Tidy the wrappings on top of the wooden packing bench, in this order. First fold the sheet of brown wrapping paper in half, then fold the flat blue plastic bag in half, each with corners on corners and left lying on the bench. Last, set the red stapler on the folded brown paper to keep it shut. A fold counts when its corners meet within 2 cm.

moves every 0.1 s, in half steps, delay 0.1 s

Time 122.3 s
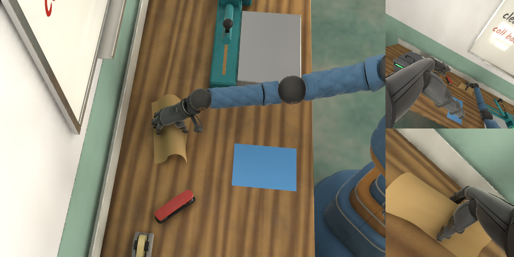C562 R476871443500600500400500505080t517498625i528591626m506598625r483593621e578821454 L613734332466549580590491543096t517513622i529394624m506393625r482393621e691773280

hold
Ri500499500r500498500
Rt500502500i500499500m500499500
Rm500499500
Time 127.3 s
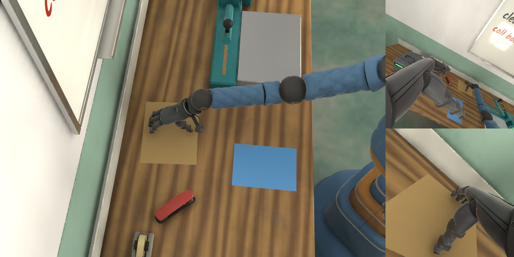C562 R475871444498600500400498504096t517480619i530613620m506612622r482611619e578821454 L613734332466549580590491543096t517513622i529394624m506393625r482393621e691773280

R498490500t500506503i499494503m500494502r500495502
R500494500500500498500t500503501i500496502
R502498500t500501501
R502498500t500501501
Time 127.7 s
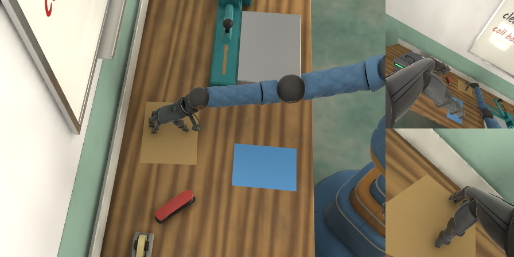C562 R474871444499600500400499504096t517486621i529605624m506607624r482607621e576817453 L613734332466549580590491543096t517513622i529394624m506393625r482393621e691773280

hold
hold
hold
hold
R506502500
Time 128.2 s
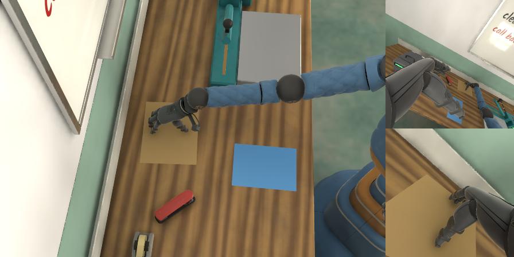C562 R474871444499600500400499504096t517487622i529606623m506607624r482607621e576817452 L613734332466549580590491543096t517513622i529394624m506393625r482393621e691773280

R506506500
R506506500
R504502500
hold
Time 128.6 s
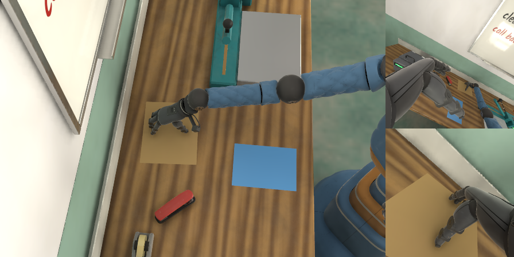C562 R474873444499600500400499504096t517487622i529606623m506606624r482607621e576817452 L613734332466549580590492543096t517513622i529394623m506393625r482393621e691773280

hold
Rm500501501
hold
Rt500506502i500498501m500496501r500497500
Rt500508502i499493501m500489500r501491500
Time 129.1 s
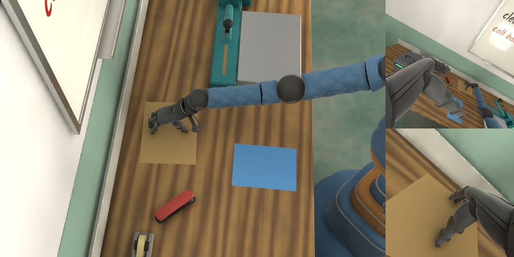C562 R474873444498600500400498504096t517488622i529606624m506607624r482606621e576817452 L613734332466549580590491543096t517513622i529394624m506393625r482393621e691773280

Ri499490501m500488500r501489500
Ri499491500m500494500r500495500
Ri500499499m500495501r500496500
Rt500490496i500499499r500498500
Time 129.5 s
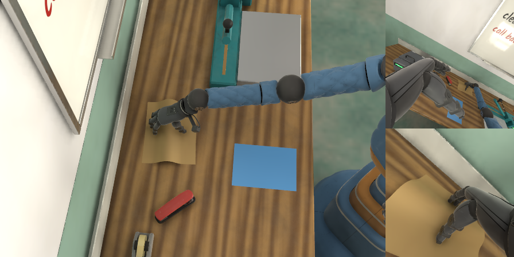C562 R474873444499600500400499504087t517493623i528595625m506599624r483596621e575816452 L613734332466549580590491543096t517513622i529394624m506393625r482393621e691773280

Rt500482493i500499500m500498500r500495500
Ri500496500m500498500r500496500
Rt500493498i500496501m500497501
Ri500496501m500497501r500498500
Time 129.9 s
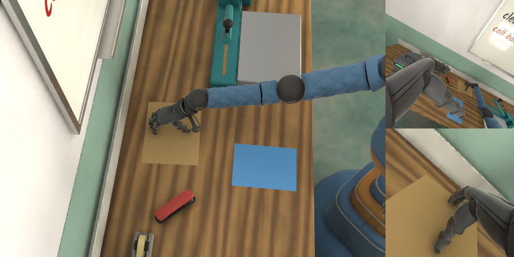C562 R473873444498600500400498504096t517477617i528593625m506598624r483591621e576817452 L613734332466549580590491543096t517513622i529394624m506393625r482393621e691773280

Rt500498499i500502500r500503500
Rt500503500m500497500
Rt500507503
Rt500509504
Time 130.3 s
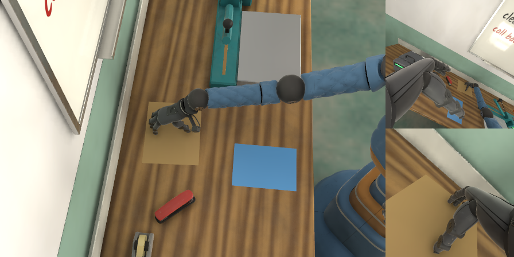C562 R473873444498600500400498504096t517480619i528594625m506596624r483594621e576817452 L613734332466549580590491543096t517513622i529394624m506393625r482393621e691773280

Rt500510504
Rt500512504
R508500500t500510502
Rt500508502i500501500m500499501
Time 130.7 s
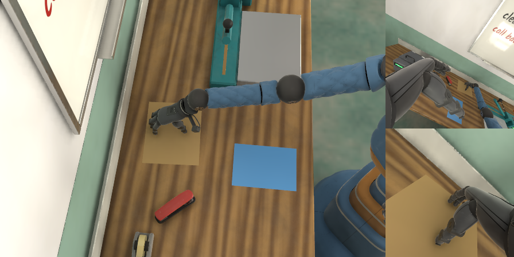C562 R473873444498600500400498504087t517492623i528594625m506596624r483594621e576817452 L613734332466549580590492543096t517513622i529394624m506393625r482393621e691773280

Rt500506501i500498500m500498500r500495500
Rt500509501i500496500m500496500
Rt500508501
Rt500507501i500497500m500496500r500498500
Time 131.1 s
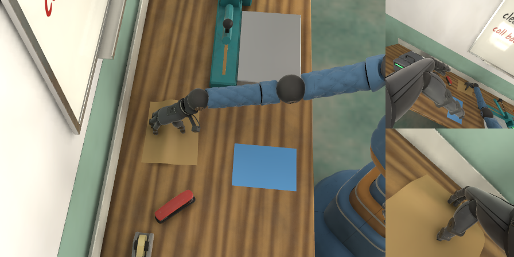C562 R474872443499600500400499504077t517499624i528591625m506594624r484590621e575816452 L613734332466549580590492543096t517513622i529394624m506393625r482393621e691773280

Rt500506500i500497500m500497500r500497500
hold
Rt500503500r500498500
Ri500499500m500497500r500497500
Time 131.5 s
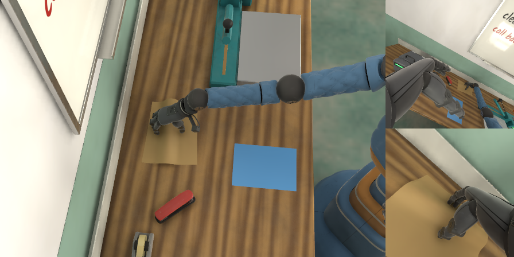C562 R474872443499600500400499504072t517502624i527589625m506592624r484587621e575816452 L613734332466549580590491543096t517513622i529394623m506393625r482393621e691773280

hold
R504500502500500498500t500499500i500502500m500501501r500502501
R504500502500500494500t500491498i501512499m500510500r499513501
R506500502500500494500t500484496i502519497m500518499r498522499
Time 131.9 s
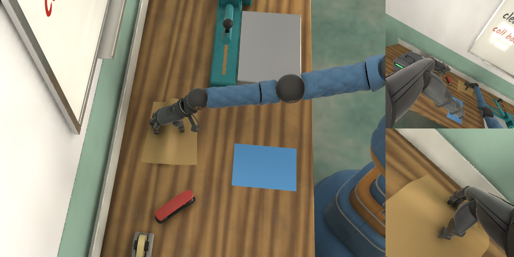C562 R473872444501600500400501504077t516499624i528592625m506592624r484590622e574813450 L613734332466549580590491543096t517513622i529394624m506393625r482393621e691773280

Rt501484496i502517496m500519498r498517498
R508502502m500515498r499512497
R508502502t500496499i500504499m500510498
R508502500
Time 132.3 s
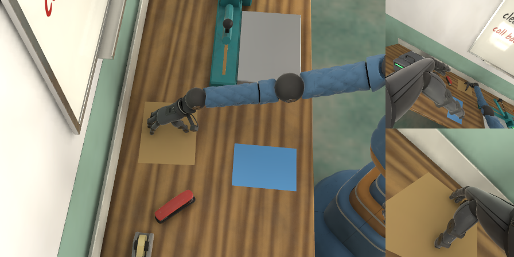C562 R474873444502600500400502504096t517484620i529609621m506614622r482609619e573811450 L613734332466549580590491543096t517513622i529394623m506393625r482393621e691773280

Rm500502500r500501500
R508500500m500499501
R508502502m500498501
Rm500497502
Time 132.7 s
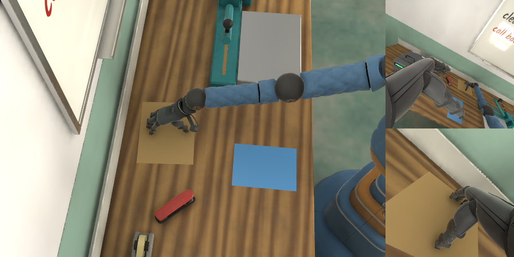C562 R473873444502600499400502504096t517484620i529610621m506616621r482610619e573811450 L613734332466549580590492543096t517513622i529394623m506393625r482393621e691773280

Rm500496502
Rm500495502
Rm500494502
hold
R510504501502500500500m500493502
R512506501500500504500
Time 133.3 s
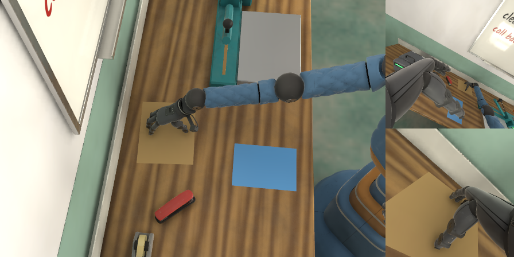C562 R473873444500600500400500504096t517484620i529610621m506613622r482610619e574812450 L613734332466549580590491543096t517513622i529394624m506393625r482393621e691773280

R514506501500500504500m500493501
R512506501
Rm500495501
hold
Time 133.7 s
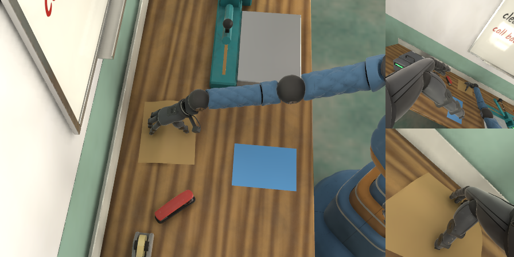C562 R473873444498600500400498504096t517483620i529610621m506609623r482610619e576817452 L613734332466549580590492543096t517513622i529394624m506393625r482393621e691773280

Rm500497501
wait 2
R508500500t501501500m500498501
R508492498500498498500
R500490498
R492490500m500499500
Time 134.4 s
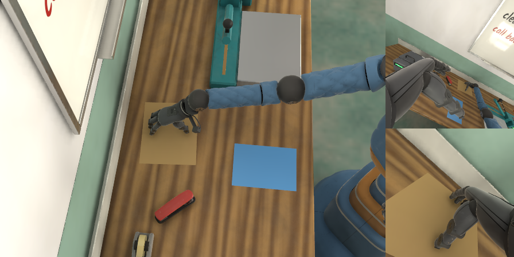C562 R473873443498600500400498503096t517484620i529610621m506608624r482610619e575816452 L613734332466549580590491543096t517513622i529394624m506393625r482393621e691773280

R494494500t500499500m500502499
R502500500m500503499
R506504500
R508504502
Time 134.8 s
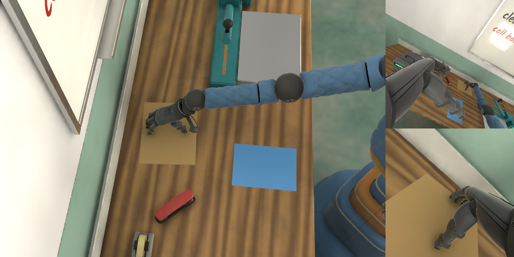C562 R471873443498600500400498503096t517483620i529610621m506610623r482610619e572809449 L613734332466549580590492543096t517513622i529394624m506393625r482393621e691773280

R510504499
hold
R508504502
hold
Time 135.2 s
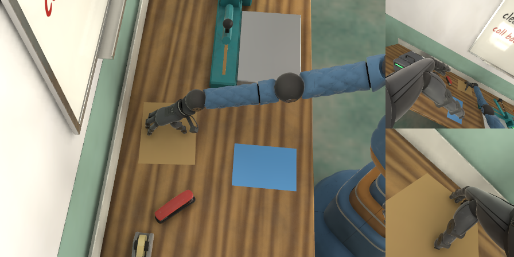C562 R471873443498600500400498503096t517483620i529610621m506610622r482610619e572808448 L613734332466549580590492543096t517513622i529394623m506393625r482393621e691773280

Rt499501500
hold
Rt500506503i499495503m500494502r501494502
Rt500510504i499489503m500489502r501489502
Rt500511504i499489503m500489502r501489501e498490496
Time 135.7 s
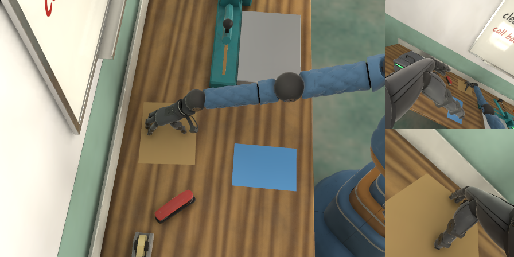C562 R471873443498600500400498503096t517485621i529604624m506607623r482604621e572808448 L613734332466549580590491543096t517513622i529394624m506393625r482393621e691773280

Rt500513503i499492501m500490501r501494500
Rm500493501r500496500
Rt501500500i500499500m500498501r500495500
Rt501506502i499493501m500494501r501492500
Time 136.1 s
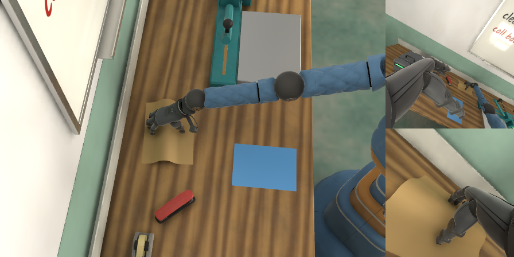C562 R471873443498600500400498503091t516491623i528597625m506600624r483596621e572806448 L613734332466549580590492543096t517513622i529394624m506393625r482393621e691773280

Rt501510503i499491501m500492501r501492500
hold
R510508501e504516502
R508508502e506518502
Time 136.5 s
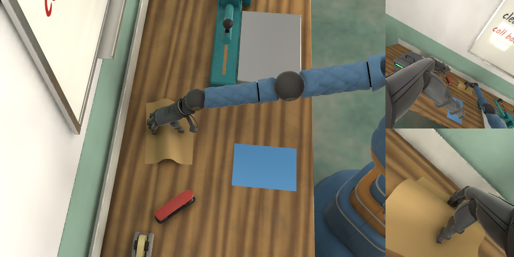C562 R472872443498600500400498503080t517495624i527589626m506594625r484588621e572807448 L614734332466549580590492543096t517513622i529394624m506393625r482393621e691773280

hold
R508506502
Rm500499500
Ri500499500
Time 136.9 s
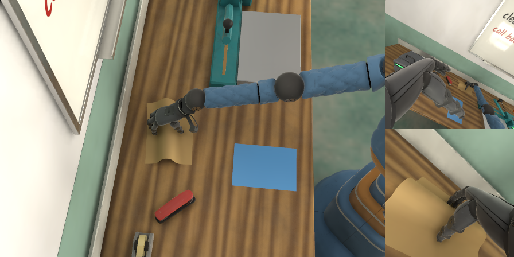C562 R472872443499600500400499503079t516496624i527588626m506593625r484588621e572809449 L613734332466549580590491543096t517513622i529394624m506393625r482393621e691773280

R506504502
Rm500499500
Rt500506501i500498500r500499500
Rm500498500
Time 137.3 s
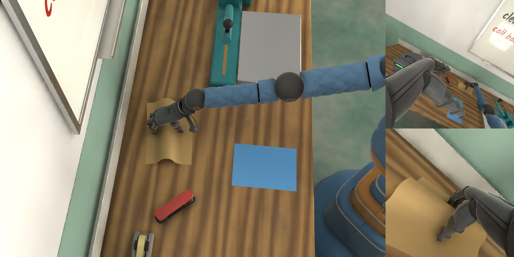C562 R472872443499600500400499503077t517497625i527588626m506593625r484588621e572808449 L613734332466549580590492543096t517513622i529394624m506393625r482393621e691773280

Rt500506501r500499500
Rr500499500
Rt501503501
Rt501501500i500501499r500499500
R506502502t501505501i500499500m500499500
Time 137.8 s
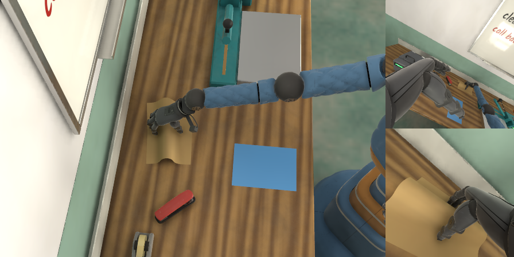C562 R472872443499600500400499503075t516498625i527587625m506592625r484587621e572808449 L613734332466549580590492543096t517513622i529394624m506393625r482393621e691773280

R506498502500500500500t501506501i500498500m500498500r500499500
R506494502r500499500
R506490500
R506488500t500504500i500498500m500499500r500499500
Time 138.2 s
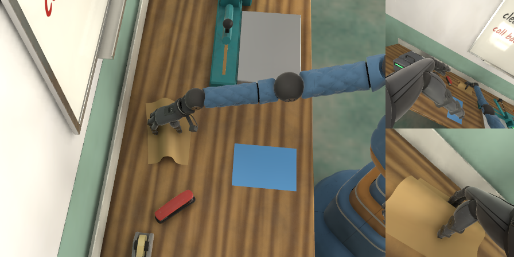C562 R472872443500600500400500503069t517502626i527585625m506590625r484586621e572808449 L613734332466549580590491543096t517513622i529394624m506393625r482393621e691773280

R506486502m500499500r500499500
R506488502
Rt500501500i500498500m500498500r500498500
Rt500502500
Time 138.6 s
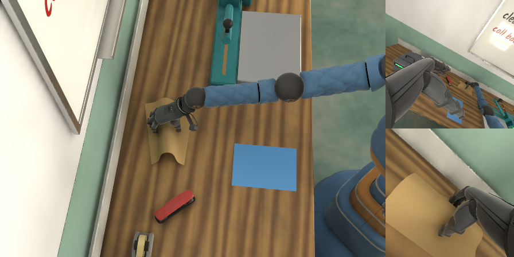C562 R472870443499600500400499503064t517505626i527584625m506589625r484585621e573811450 L613734332466549580590491543096t517513622i529394624m506393625r482393621e691773280

Rr500498500
Rt500502499i500498499m500498499
Rr500498500
R508494500t500502499i500498500m500498500r500498500
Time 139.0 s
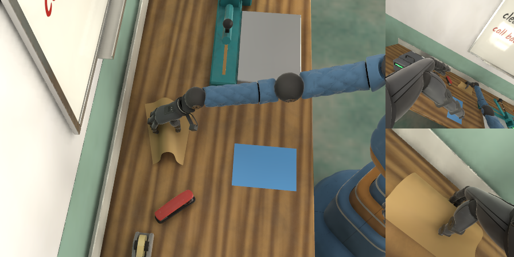C562 R472870443499600500400499503060t517508625i527581625m506586624r484583621e573811450 L613734332466549580590491543096t517513622i529394624m506393625r482393621e691773280

Rt500503499i500497500m500497500r500496500
Rt500504499i500496500m500496500r500496500
R508496500t500505499i500494499m500495500r500495500
Rt500506499i499493499m500494500r501494500
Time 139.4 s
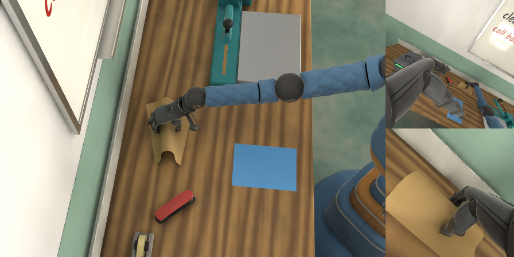C562 R472870443499600500400499503051t517512624i526577624m506582624r485578621e574813451 L613734332466549580590491543096t517513622i529394623m506393625r482393621e691773280

Rt500506500i499494500m500493500r501493500
Rt500506500i500494500m500494500r501494500
R506494500t500505500i500495500m500494500r501494500
R506490500t500506499i500494499m500495500r501494500
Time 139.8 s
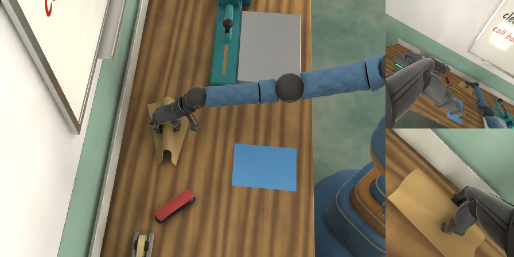C562 R472870443499600500400499503037t517519624i526569624m506574624r485570621e574813451 L613734332466549580590491543096t517513622i529394623m506393625r482393621e691773280

R506484500t500506499i500495500m500495500r500495500
R504482500t500506499i500495500m500495500r500495500
R504482502t500505500i500496500m500495500r500496500
R506482502t500505500i500496500m500496500r500496500
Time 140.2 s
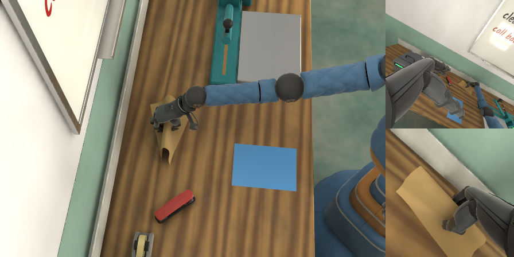C562 R472868443499600500400499503024t517525623i525563624m506568624r486564621e574813451 L613734332466549580590491543096t517513622i529394624m506393625r482393621e691773280

R506484500t500505499i500496499m500496499r500496500
Rt500505499i500495499m500496499r500495500
Rt500502500i500497500m500497500
R506494500t500499501r500497500
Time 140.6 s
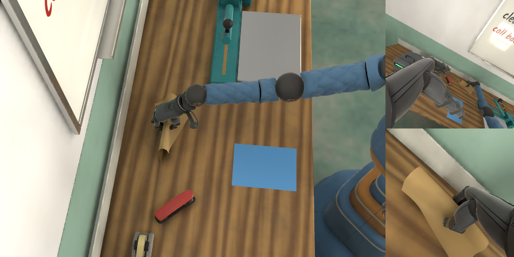C562 R472866443499600500400499503014t517530622i525558623m506563623r486559621e574814452 L613734332466549580590491543096t517513622i529394624m506393625r482393621e691773280

Rt500498501m500499501r500498500
Rm500498500r500497500
Rt500499500m500498500
Rr500498500
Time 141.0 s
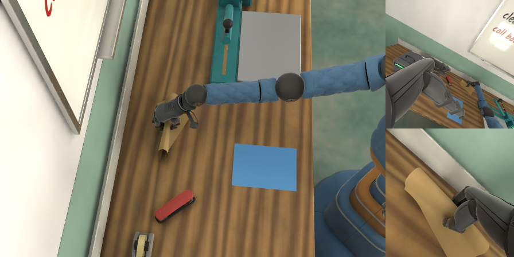C562 R472866443499600500400499503015t517529623i525558624m506561624r487556621e574814452 L613734332466549580590491543096t517513622i529394624m506393625r482393621e691773280

Rt500499500
Ri500500501r500499500
hold
R504490500
R504482500i500499500r500499500
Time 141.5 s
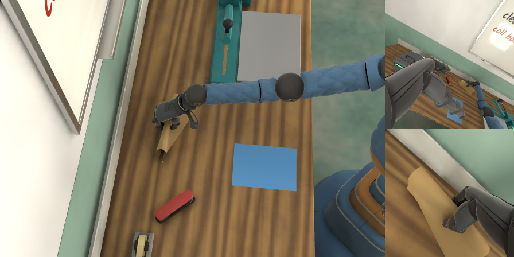C562 R472866443499600500400499503016t517528623i525558625m506561624r487554621e574814452 L613734332466549580590491543096t517513622i529394623m506393625r482393621e691773280

R506472502
R506468502
R504462500
R504458500
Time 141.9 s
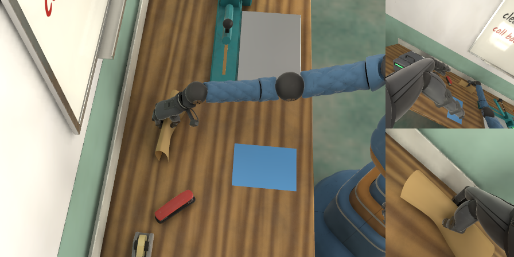C562 R472861443499600500400499503015t517528623i524558625m506561624r487554621e574814453 L613734332466549580590491543096t517513622i529394624m506393625r482393621e691773280

R506460500
R506464500
R504470500
R504476500
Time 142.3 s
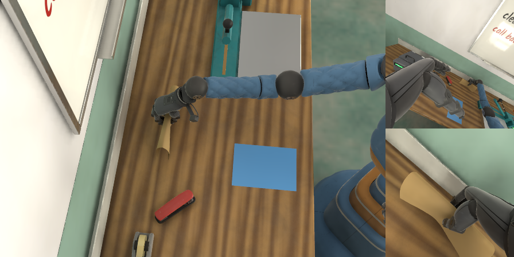C562 R472853443499600500400499503015t517528623i524558625m506561624r487554621e574812454 L613734332466549580590491543096t517513622i529394624m506393625r482393621e691773280

R504484500
hold
hold
hold
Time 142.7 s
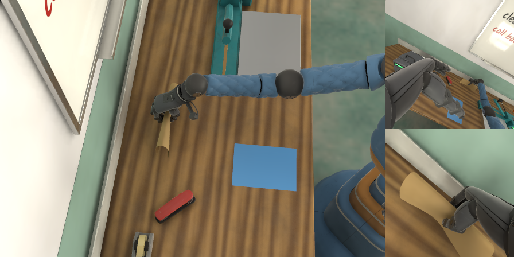C562 R472851443499600500400499503015t517528623i524558625m506561624r487554621e574812454 L613734332466549580590491543096t517513622i529394624m506393625r482393621e691773280

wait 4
R504500500t500501500i500499499m500499500
R504504500t500505499i500497499m500498500
R504506498t500508499i500495499m500497500
R504508500
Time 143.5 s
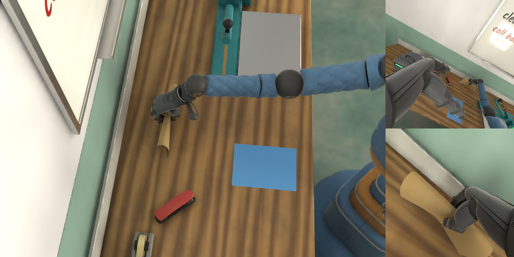C562 R472852443499600500400499503009t517532622i524555624m506559624r487554621e574812453 L613734332466549580590491543096t517513622i529394624m506393625r482393621e691773280

R504510500t500506499i500497499m500498499r500499500
R504510500t500502500i500498500m500498500r500497500
R504510500t500499500i500499500
R506510500t500498501i500500501
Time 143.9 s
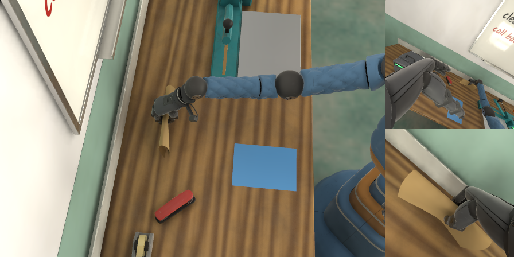C562 R472855443499600500400499503002t517535622i524552624m506556624r487551621e574812453 L613734332466549580590491543096t517513622i529394624m506393625r482393621e691773280

R506510500t500498501m500499500r500498500
R504508500
Rr500498500
Ri500499500m500499500
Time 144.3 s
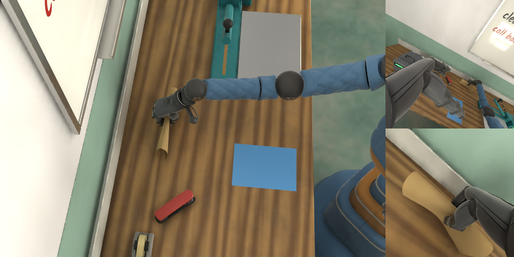C562 R472858443499600500400499503004t517533623i524553624m506555624r487549621e574813453 L613734332466549580590491543096t517513622i529394624m506393625r482393621e691773280

R506496500
R506496500
Rr500499500
hold
